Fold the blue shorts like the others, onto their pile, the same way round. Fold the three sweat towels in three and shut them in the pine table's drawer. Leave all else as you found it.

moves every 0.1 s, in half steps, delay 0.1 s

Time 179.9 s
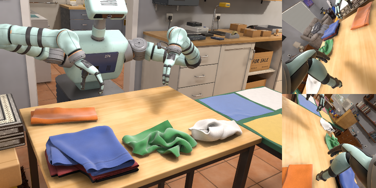C522 R458594496501600498591499459066t513500605i518578606m503580605e362549506 L532592533500600499525501597068t513501605i517420606m503420605e573587609

R554508494496526495500t500499500i500501500 L524496495496500500500t500493500i500504500m500503500
R554508494494526494500t500504500i500498500m500498500 L523496497497500501500t500499500i500499500m500501500
R554510494493528496500t500502500i500498500m500497500 L521496496497500501500t500495500i500502500m500502500
R554510494493528496500 L521496496496500500500t500503500m500501500
R554508494493526496500t500501499i500498499m500497500 L523496497496500500500t500501500i500501500
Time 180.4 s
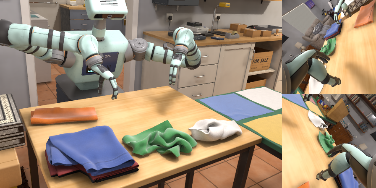C522 R473598493503600494578494437062t513502605i518576606m503577605e380545500 L539592531499600496525504597061t513496605i517421606m503423605e573589610

R552508493493526496500 L523494497496500502500t500502500i500501500m500501500
R552510493493528496500t500502500i500498500m500498500 L521494496496500502500t500499500i500501500m500502500
R554510494495528497500t500503500i500496500m500498500e584490503 L522494494496500500500t500497500m500501500
R554508494495526497500t500508500i500493500m500496499e586492508 L522496494t500492500i500504500m500502500
R552508493493526496500t500499500i500499500m500499500e584496512 L521496496497498501500t500501500i500499500m500501500
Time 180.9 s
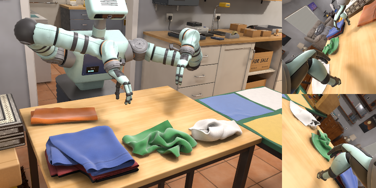C522 R488601491503599488559489420057t513504605i518573605m503574605e401542499 L546591530498600492525508597059t513496605i517424606m504424605e573591612

R552510493494526494500t500505500i500497500m500497500 L521494496495498501500t500496500i500502500m500503500
R554510494494526494500t500500499i500502500m500499500 L521494496t500502500m500501500
R553510492493526496500t500501500i499500500m500498500 L521496496496500500500i500501500m500502500e496514491
R553508492495526497500i500501500 L519494495t500499500e496516491
R552508493495528497500t500501500i500499500m500500501 L522494494497500501500t500493500i500502500m500502500
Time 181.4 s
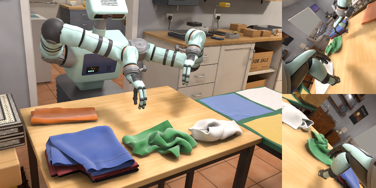C522 R504605489503598483537483409049t513508604i518570605m503571605e423542503 L552591528497599489524512596054t513493605i517426606m504427605e573593612

R552508493493528496500t500506500i500497500m500499500 L521494496496500500500t500501500i500499500m500501500
R552508493493526496500t500502500i500498500m500498500 L519494495496500500500t500496500i500503500m500502500
R552510493493526496500t500503500i500498500 L519494495497500501500t500502500m500501500
R552510493494526494500t500506500i500495500m500496500 L519496495497500501500i500501500m500501500
R548508493496524495500t500501500i500499500m500499500 L519496495496500500500t500499500
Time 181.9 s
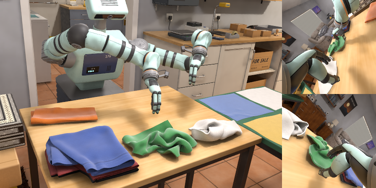C522 R519608487500597478512478403045t513511605i518568605m503569605e444547513 L558590526496599486524514596049t513490605i517428606m504429605e572594611

R541508494495520497500t500505500i500496500m500498500 L516494496t500494500i500502500m500502500
R532504498495516497500t500498500i500501500 L511494497t500501500i500499500m500501500
R520502498497512498500 L505496499497500501500t500496500i500503500m500503500
R507500500 L502496501t500503500i500502500m499500500
Lm500499500
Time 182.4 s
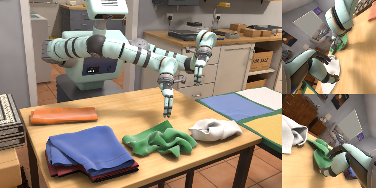C522 R530610485498597475494474404040t513514605i518566605m504566605e458557523 L563590525495599484524517595047t513489605i517428606m504430605e572595611

Rm500501500 Lm500499500
hold
hold
hold
R497496501 L499494502
R497492501 L499492502
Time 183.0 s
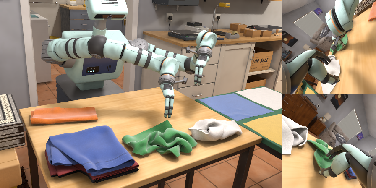C522 R530610485498597474493474404041t513513605i518566605m504567605e458558523 L563590525495598483524518595048t513491605i517430606m503430605e572595611

L499492502
R495494501
hold
hold
R497502501
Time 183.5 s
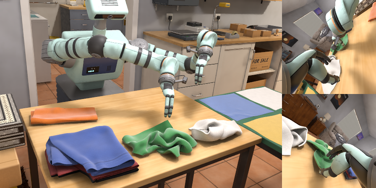C522 R530610485498597474493474404041t513513605i518566605m504567605e458558523 L564589525495598483524518595048t513491605i517430606m503430605e572595611

R496506500
R495512497
R495516497
R495518497
R495516497
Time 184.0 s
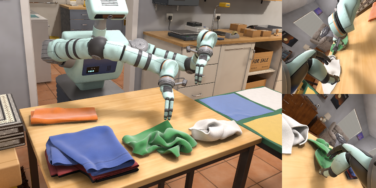C522 R530613484498597474493474404041t513513605i518566605m504567605e459559523 L564589525495598483524517595048t513491605i517430606m503430605e572595611

R495516497
R495516497
R495514497
R495512497
R497508498
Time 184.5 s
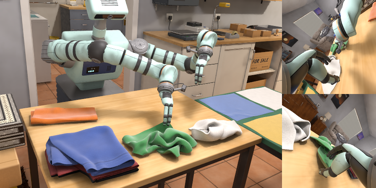C522 R530618483498597474493474404041t513513605i518566605m504567605e459562522 L564589525495598483524517595048t513491605i517430606m503430605e572595611

R496506500
hold
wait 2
Rt500502500i500499500m500499500
Rt500507499i500496499m500498499
Rt500503500i500496500m500496500
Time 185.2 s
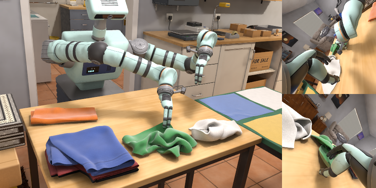C522 R530620482498597474493474404041t513513605i518566605m504567605e459564522 L564589525495598483524518595048t513491605i517430606m503430605e572595611

Rt500505500m500498500
Rt500499500
Rt500502500i500498500m500499500
Rt500507499i500495500m500497500
Rt500499500i500501500m500499500
R497498501t500505499i500497499m500498499
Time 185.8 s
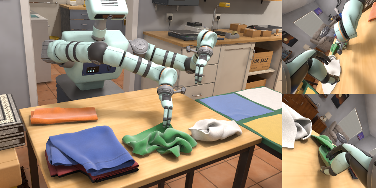C522 R530620482498597474493474404028t513521604i518560605m504562605e459564522 L564589525495598483524518595048t513491605i517430606m503430605e572595611

Rt500497500i500501500m500498500
hold
Rt500502500i500499500
Rt500501500i500499500m500499500
Rt500503500i500498500
Rt500508498i500494499m500496499
Rt499500500i500500501m500499500
Rt500503500i500498500m500498500
